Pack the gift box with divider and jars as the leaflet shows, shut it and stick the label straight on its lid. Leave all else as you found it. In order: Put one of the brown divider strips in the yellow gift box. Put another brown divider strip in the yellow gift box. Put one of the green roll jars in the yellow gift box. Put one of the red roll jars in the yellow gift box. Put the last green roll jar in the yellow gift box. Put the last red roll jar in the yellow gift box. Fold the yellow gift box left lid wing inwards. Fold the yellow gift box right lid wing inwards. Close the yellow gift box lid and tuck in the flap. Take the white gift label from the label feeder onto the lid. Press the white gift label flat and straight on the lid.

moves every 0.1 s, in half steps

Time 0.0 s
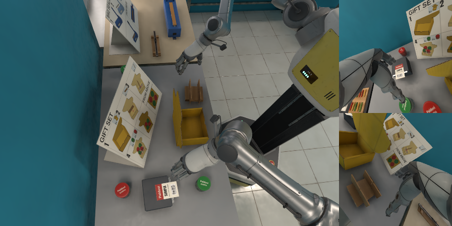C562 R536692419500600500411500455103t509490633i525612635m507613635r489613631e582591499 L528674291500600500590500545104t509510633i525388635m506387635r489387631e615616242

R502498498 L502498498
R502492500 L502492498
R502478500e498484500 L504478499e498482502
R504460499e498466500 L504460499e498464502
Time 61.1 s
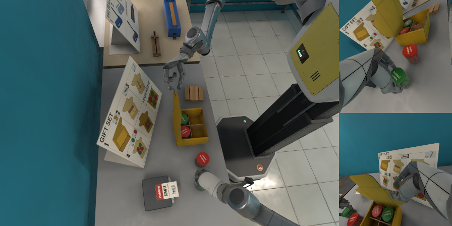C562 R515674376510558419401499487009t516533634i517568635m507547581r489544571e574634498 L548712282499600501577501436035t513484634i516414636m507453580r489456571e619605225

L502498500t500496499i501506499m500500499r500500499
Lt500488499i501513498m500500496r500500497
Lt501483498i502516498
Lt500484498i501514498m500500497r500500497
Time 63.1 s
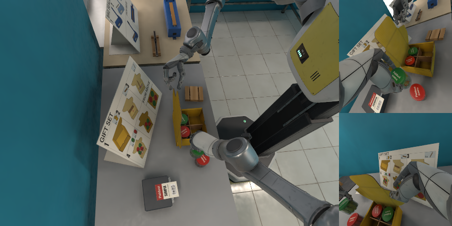C562 R514674376510557419401499487009t516533634i517568635m507547581r489544571e574634498 L540684311499600501578501437034t513484634i516416635m507452567r489454560e597580236

L505496607t500482497
L516506605t500482497e428526553
L526518595500498502500t500482497e435538550
L531524582t500482497e446548546
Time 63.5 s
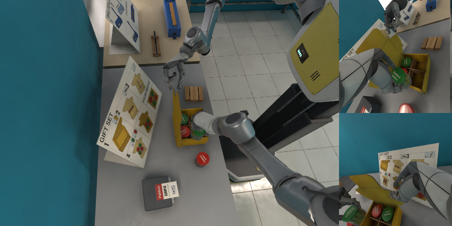C562 R514674376510557419401499487009t516533634i517568635m507547581r489544571e574634498 L543686334499600500579501439034t513483634i516416635m507452567r489454560e583584247

L529524561502498500500t500482497e460542537
L521520539t500482497e475532524
L511512516t500482497
Lt500482497
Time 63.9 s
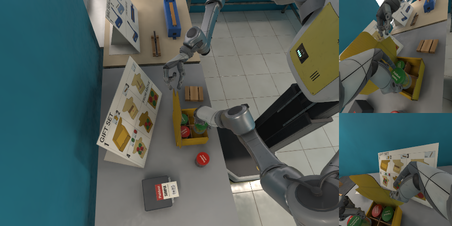C562 R514674376510557419401499487009t516533634i517568635m507547581r489544571e574634498 L546690341500600501580501440034t513483634i516416635m507452567r489454560e577591252

L502496500t500482497
Lt500482497
L502500500t499482497
L502520498500500502500t499482497
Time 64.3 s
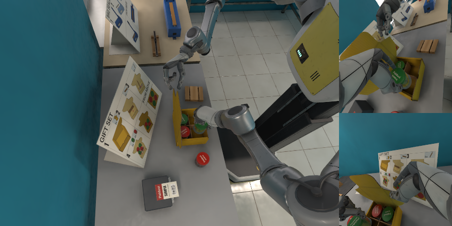C562 R514674376510557419401499487009t516533634i517568635m507547581r489544571e574634498 L546690341499600501580501440034t513483634i516416635m507452567r489454560e577591252

L502542498t499482497
L503562496t499482497
L502568498t499482497e496562509
L502566498t499482497
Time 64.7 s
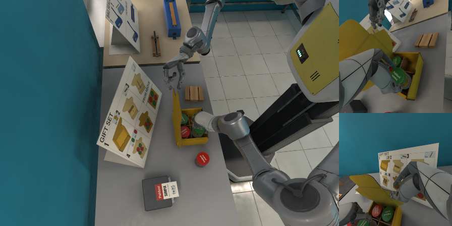C562 R514674376510557419401499487009t516533634i517568635m507547581r489544571e574634498 L546703341499600501580501440034t513483634i516416635m507452567r489454560e577602252

L502554500t499482497
L502540500t499482497
L502526500t499482497
L502512500t499482497
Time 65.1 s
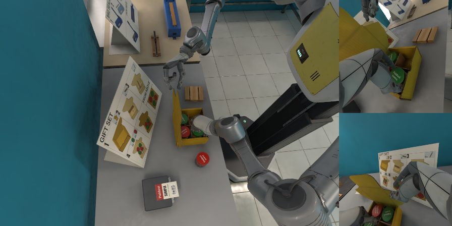C562 R514674376510557419401499487009t516533634i517568635m507547581r489544571e574634498 L546711341499600501580501440034t513484634i516416635m507452567r489454560e577611253

L502504498t499487498i502513498
Lt500496500i501504500
Lt500501500i500499500
hold
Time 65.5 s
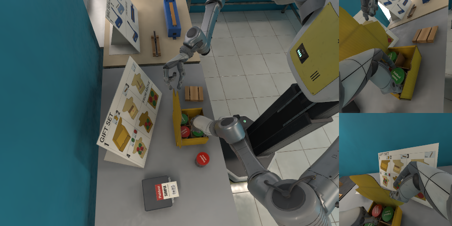C562 R514674376510557419401499487009t516533634i517568635m507547581r489544571e574634498 L546711341499600501580502440036t513485634i516414635m507452567r489454560e577611253

Li499499500
Lt500501500
Lt500503500i500498500
Li500498500
L502498500t500501500m500500501r500500501
Lt500501500
hold
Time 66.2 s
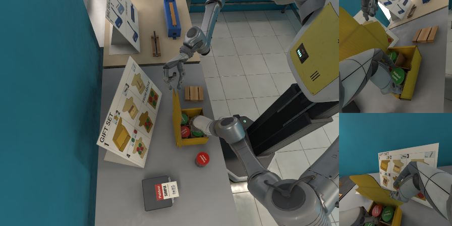C562 R514674376510557419401499487009t516533634i517568635m507547581r489544571e574634498 L546711341499600501580502440040t512487634i516412635m507452568r489454561e577611253

hold
hold
hold
L502498498
L503498496
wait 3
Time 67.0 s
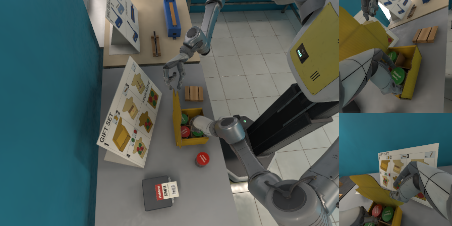C562 R514674376510557419401499487009t516533634i517568635m507547581r489544571e574634498 L546711341499600501580502440040t512487634i516412635m507452568r489454561e577611253

L502476500
L502452500e491456502
L502442498m500501502r500501502
L504448493500500498500m500501506r500502505
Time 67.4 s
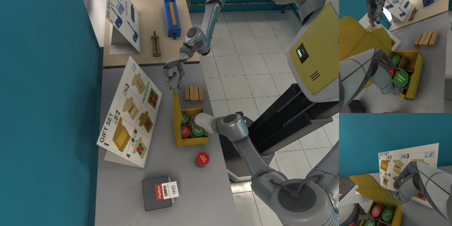C562 R514674376510557419401499487009t516533634i517568635m507547581r489544571e574634498 L546703341499600501580502440040t512488634i516412635m507452570r489454562e577604252

L502464468505498493500m500502508r500503507
L502480441515494489500t500499500m500501508r500502507
L503494415522492484500m500500505
L506500397528490481500t500502500i501497500m500499503r500500503
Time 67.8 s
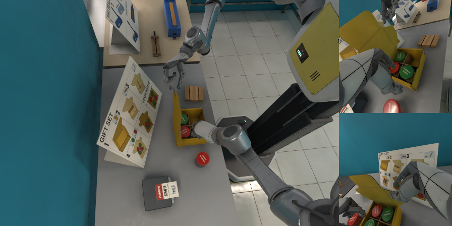C562 R514674376510557419401499487009t516533634i517568635m507547581r489544571e574634498 L546699331506599509582501443039t512487634i516412635m507454578r489457570e587599242

L510510392531488478500t499506500i500493500
L511520394529488477500i500494500m500500501
L509522414524492482500
L507518436516494489500
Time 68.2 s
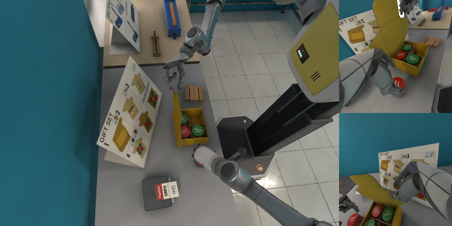C562 R515674376510558419401499487009t516533634i517568635m507547581r489544571e574634498 L549702310519593531586499449048t511493634i516405635m507453580r489457571e605602230

L505510466
L502502490502498498500
hold
L502498502
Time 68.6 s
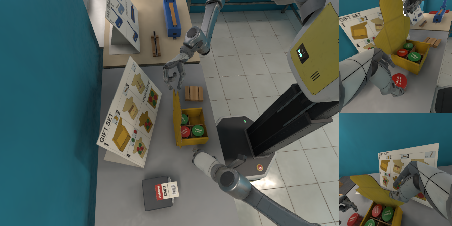C562 R514674376510557419401499487009t516533634i517568635m507547581r489544571e574634498 L549703307520592533587499450048t511493634i516405635m507453580r489457571e608603229

hold
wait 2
L500500502
hold
hold
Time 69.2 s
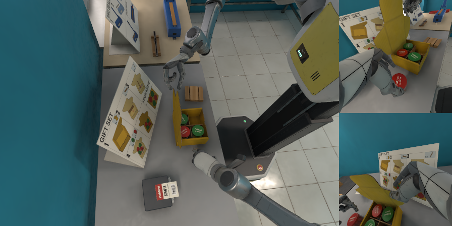C562 R515674376510557419401499487009t516533634i517568635m507547581r489544571e574634498 L549704307520592533587499450048t511493634i516405635m507453580r489457571e608603229

hold
L504516503
L504534503500500498500t500499500i500501500
L504542503t500496500i500505500
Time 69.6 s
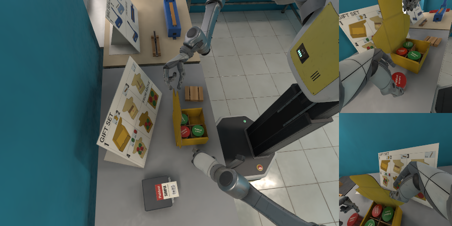C562 R515674376510557419401499487009t516533634i517568635m507547581r489544571e574634498 L549707307521592533587499450048t511493634i516405635m507453580r489457571e608606229

L502536502t501493500i500508500
L502522500t501490500i500510500
Lt501490500i500511500
Lt499503500i500505500
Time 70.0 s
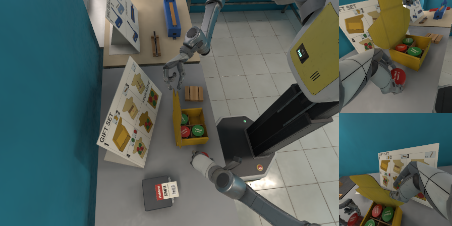C562 R514674376510557419401499487009t516533634i517568635m507547581r489544571e574634498 L549712308521592533587498450035t513485634i516415636m507453580r489457571e607611230

Lt500499500
L502500500t500491499i501509499m500500497r500499497
Lt501482498i502514498r500500497
Lt501483498i502515498m500500496r500500497
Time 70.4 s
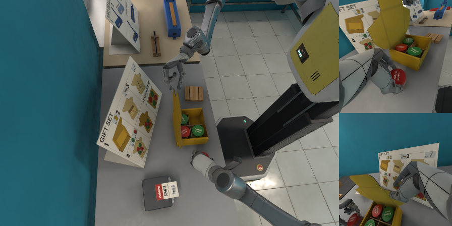C562 R514674376510557419401499487009t516533634i517568635m507547581r489544571e574634498 L549712308521592533587498450034t513485634i516417636m507453578r489456569e607611230

Lt501481498i502518497m500500497r500500497
Lt501482498m500500497r500500497
Lt501481498m500500497r500500497
L502496500t501481497m500500497r500499497
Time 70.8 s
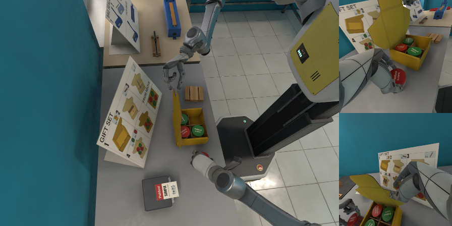C562 R514674376510557419401499487009t516533634i517568635m507547581r489544571e574634498 L549712308521592533587498450034t513485634i517417636m507453574r489456565e607611230

L502478500t501481497m500500497r500499497
L502456502t501482497m500500497r500499497
L504442509t501482497m500500497
L507438516t501482497m500499498r500499498
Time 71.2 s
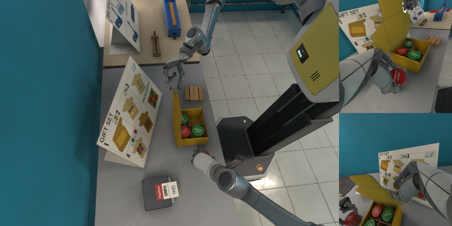C562 R514674376510557419401499487009t516533634i517568635m507547581r489544571e574634498 L549705308521592533587499450033t513484634i517417636m507453570r489455561e607605229

L510432531t501482497m500499498r500498499
L509424545t501482498m500499499
L506420562t501482498
L498426579t501482498
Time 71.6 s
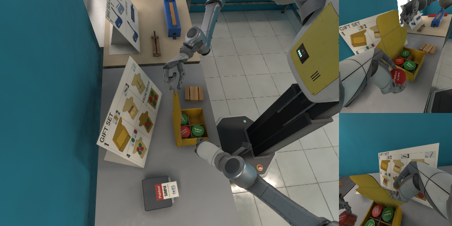C562 R515674376510557419401499487009t516533634i517568635m507547581r489544571e574634498 L550691316520592533587499450034t513485634i517417636m507452568r489453560e604593230

L491444594500502500500t501482497e430462543
L485464603t502482497
L480488608500506500500t502482497
L480508608500508500500t502482497
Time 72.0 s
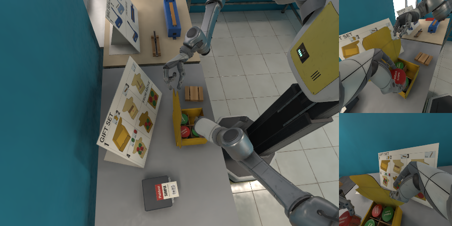C562 R514674376510557419401499487009t516533634i517568635m507547581r489544571e574634498 L547683336521592533586498449034t513484634i517417636m507452568r489453560e590589240

L483522603500508500500t502482498
L487528593500506500500t502482498
L492526572502504502500t502482498
L494520548502502502500t502482497
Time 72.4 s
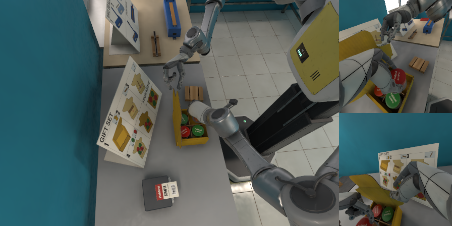C562 R514674376510557419401499487009t516533634i517568635m507547581r489544571e575634498 L544689355523592531583498444034t513485634i517417636m507452568r489453560e576596253

L500510522t502482497
hold
hold
hold
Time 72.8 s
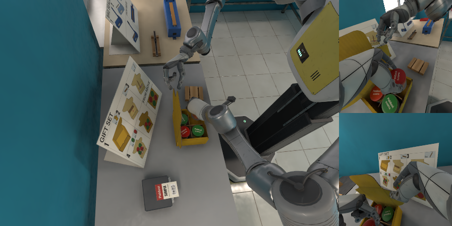C562 R515674376510557419401499487009t516533634i517568635m507547581r489544571e575634498 L544690358523592532583498444034t513484634i517417636m507452568r489453560e574599255

hold
hold
hold
L502498498
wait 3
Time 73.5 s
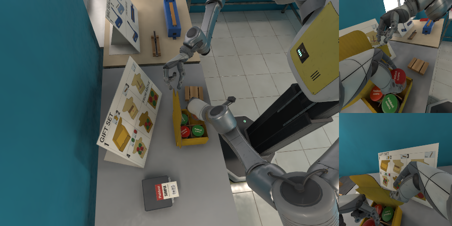C562 R514674376510557419401499487009t516533634i517568635m507547581r489544571e575634498 L544690358523592532583499444034t513484634i517417636m507452568r489453560e574599255

L500520498
L501542496e496536509
L503562496e498554510
L502568498500500502500e502564509
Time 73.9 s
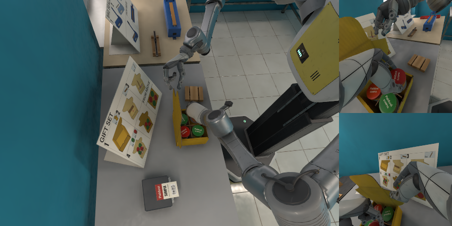C562 R514674376510557419401499487009t516533634i517568635m507547581r489544571e574634498 L543700358523592532583498444034t513484634i517417636m507452568r489453560e574605256

L502564498e507564505
L502554498e509556504
L502540498500500500500e507542504
L502528498
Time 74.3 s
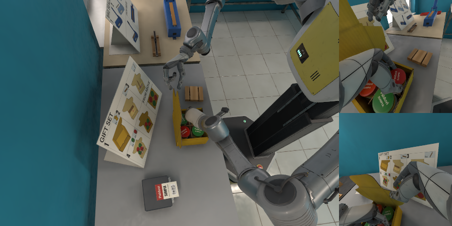C562 R515674376510557419401499487009t516533634i517568635m507547581r489544571e574634498 L543710358523592532583499444034t513484634i517417636m507452568r489453560e576616257

L500512498
L500504498t502486499i501513498
Lt501495500i500505500
Lt500501500i500499500
hold
Li500499500
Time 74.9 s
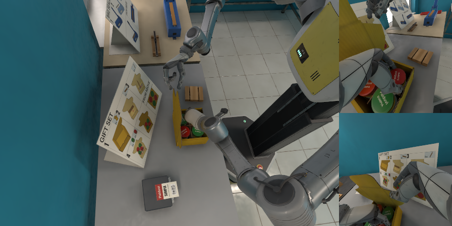C562 R514674376510557419401499487009t516533634i517568635m507547581r489544571e574634498 L543711358523592532583499444038t512487634i516415636m507452568r489453560e576618257

Lt500501500
Lt499503500i500497500
Lt499504500
Lt500502500i500497500m500500502r500501502
Lt500499500m500501506r500502505
Lm500501506r500502505
Lm500501506r500501505
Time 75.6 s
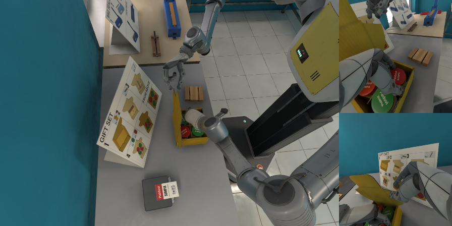C562 R514674376510557419401499487009t516533634i517568635m507547581r489544571e574634498 L543711358523592532583499444040t512488634i516411636m507453573r489455565e576618257

Lt500499500m500500505r500501505
L502494500m500500505r500501504
L502474500r500501503
L502452498m500500502
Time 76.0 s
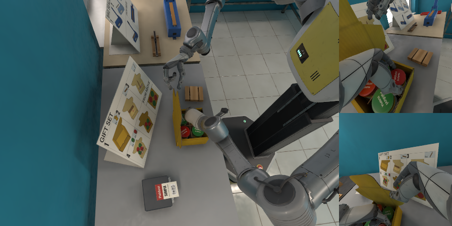C562 R514674376510557419401499487009t516533634i517568635m507547581r489544571e574634498 L543709358523592532583499444040t512488634i516411636m507453579r489457570e576617257

L503440496502498500500r500500501
L506438491504496499500i500501500
L508434469511488498500t501497500i500504500
L511428445517480497500t501494500i500508500
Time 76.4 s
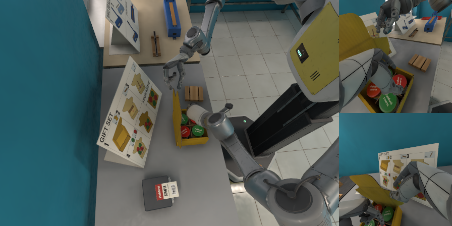C562 R514674376510557419401499487009t516533634i517568635m507547581r489544571e574634498 L544697356522591535585500447038t512487634i516413636m507453580r489457571e578608251

L512426429522474494500t502491500i500510500
L509428424524470495500t502491500i500511499
L500434427526468493500t501492500i500511499
L494440429528468493500t501492500i499506500
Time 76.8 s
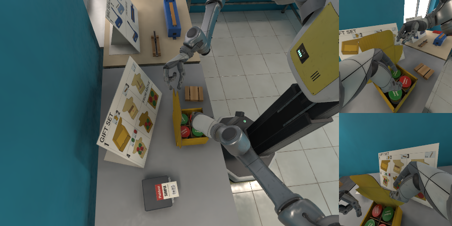C562 R515674376510557419401499487009t516533634i517568635m507547581r489544571e574634498 L545682342516583553594504466021t514476634i517426635m507453580r489457571e597606235

L482446429527468495500t502491500i500504500
L474452427527468495500t500500499i500501500
L460462427526468495500t500495499i501509498m500500499r500500499
L449472427526468495500t500499500i500502500m500500501r500500501
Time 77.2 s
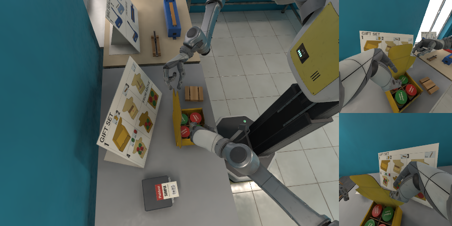C562 R515674376510557419401499487009t516533634i517568635m507547581r489544571e574634498 L538672328505572569599504488013t515471633i517431635m507453580r489457571e615609226

L436492432526468495500t500498501m500500501
L431508439526470495500i500499500r500500501
L439522457519476496500t500493498i501508498m500500498r500500498
L458526477513484498500t500499500i500499500m499500500r500500499
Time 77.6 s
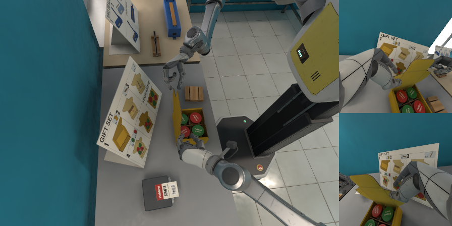C562 R514674376510558419401499487009t516533634i517568635m507547581r489544571e574634498 L525672316494560580600500508008t516467634i517434634m507453580r489457571e620618226

L479518494t500495499i500502500m500500499r500500499
L494508501502496500500t500502501i499495501m500500501r500500501
Li499497501
hold
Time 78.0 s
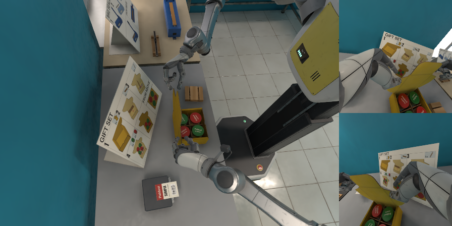C562 R515674376510557419401499487009t516533634i517568635m507547581r489544571e574634498 L522674315491558581599500511008t516466634i517432635m507453580r489457571e620623227

hold
hold
hold
L502498502
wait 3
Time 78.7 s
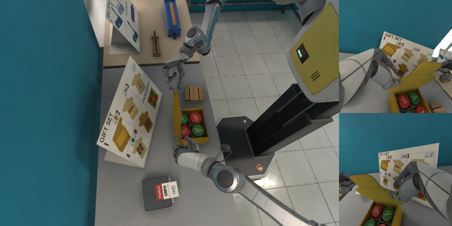C562 R514674376510557419401499487009t516533634i517568635m507547581r489544571e574634498 L522674315491558581599500512009t516467634i516431636m507453580r489457571e620623227

L502518509
R502502500 L503538517502500500500
R503520495 L502546519
R504538489500500498500t500502500i500499500 L501540515t500498500i500502500
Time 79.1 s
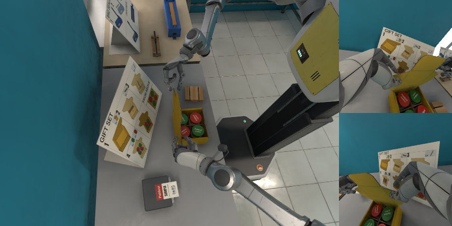C562 R515677375510557419401499487008t516533634i517568635m507547581r489544571e575635497 L522681318491557582599500511009t516467634i516431636m507453580r489457571e620630230

R505544487t501505500i500496500e500532480 L500524508t501495500i501506500
R502540488i500496500e500530480
R504524493t501504500i501495500e501520486 Lt501496500i501506500
Rt501504500i501495500 Lt500496500i500506500
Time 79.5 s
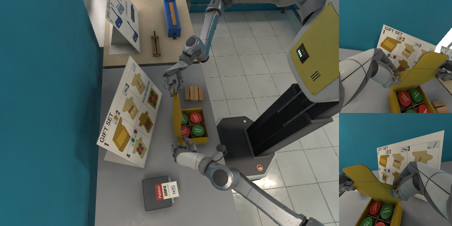C562 R515683373511558419401500487001t516538634i517563635m507547580r489544571e575641494 L521684319491557582599500512000t517462634i517438636m507453580r489457571e620633231

R502500500t501504500i501495500 Li500506500
Rt500504500i500495500 L502500502t501496500i501506499
Rt500502500i500495500 Lt501496500
R502500500t500501500 Lt500497499i501504499
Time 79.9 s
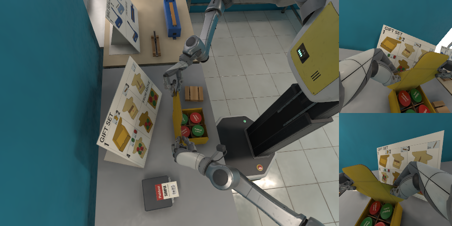C562 R515683373511558419401500487000t517541635i518558636m507547580r489544571e575641494 L521684319491557582599500512000t517459635i518443636m507453580r489457571e620633231

Rt501506498i501495498m500500499r500500499 Lt501490496i502511496m500500498r500500498
Rt501514495i502488494m500500497r500500497 Lt502483493i503518492m500500497r500500497
R502500500t502520492i503483491r500500497 Lt502481492i503520491m500500497r500500497
Rt502519492m500500497r500500497 Lt502481493m500500497r500500497
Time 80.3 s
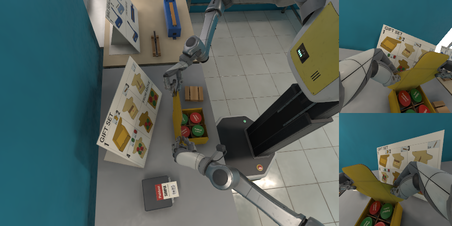C562 R515684373511558419401500487000t517542634i518556634m507547577r489544568e575641494 L521684319491557582599500512000t517458634i519444635m507453577r489457568e620633231

Rt502519493m500500497r500500497 Lt502482493m500500497r500500497
Rt501518493i503483493m500500497r500500497 Lt502482493m500500497r500500497
R501498504t501518493m500500497r500500497 L504496503t502482493m500500497r500499497
Rt501518493m500500497r500501497 Lt502482493m500500497r500499497
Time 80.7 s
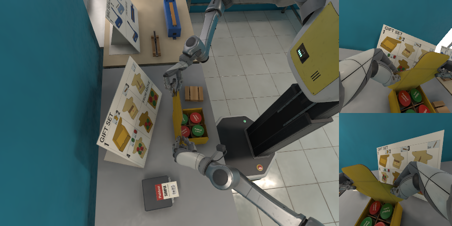C562 R515684373511558419401500487000t517543634i518556635m507548573r489544565e575642494 L521684319490557582599500512000t517458634i520444635m507453572r489456564e620633231

R501498504t501518493m500500497r500501497 Lt502482493m500500497r500499497
Rt501518493m500500497r500501497 Lt502482493m500500497r500499497
Rt501518493m500500497
Rt501518493m500500497r500501498 Lt503482493m500499498r500499499
R505500503498508500500t501518493m500501498 L506498501502492500500
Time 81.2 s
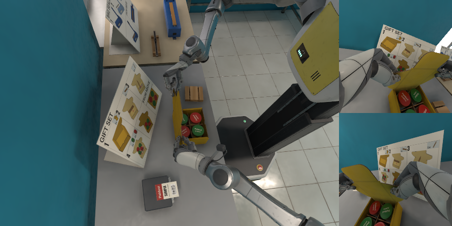C562 R515684373510558419401500487000t517543634i518556635m507548569r489545561e575642494 L522684319490557582599500512000t517458634i520444635m507453569r489455561e620633231

R512500502496522499500t501518493r500501499 L514500503504478501500e533544509
R520500504494532499500t501518493 L520500504506466501500e548566516
R522500502492538498500t502518493 L521500506508462502500
R520502500492540498500t502518493 L519502506508462500500
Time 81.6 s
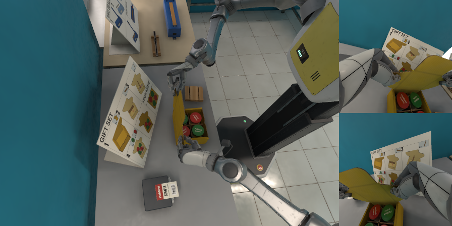C562 R517684374495555416400501506000t517543634i518556635m507549568r489546560e584653493 L524684319474554580595499531000t517457634i520444635m507452568r489454561e629644233

R519502498492538498500t502518493 L519502508508462500500
R519502496492538498500t502518493e539566459 L516500509506462499500
R519502496493538496500t502518493 L516500511506462499500
R520500492495538495500t502518493 L515500515507462497500
